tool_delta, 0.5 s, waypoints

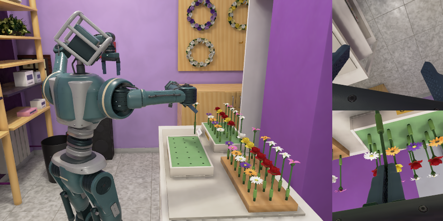R 176 396 1431, 71 70 2, -4 1 100, 3. L -339 175 1526, 0 100 0, -83 0 56, 110. Base. Camera 639, 0 26 96, 100 0 0

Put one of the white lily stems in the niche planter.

R513506504500500500497 L500499500500500500500 B500500500
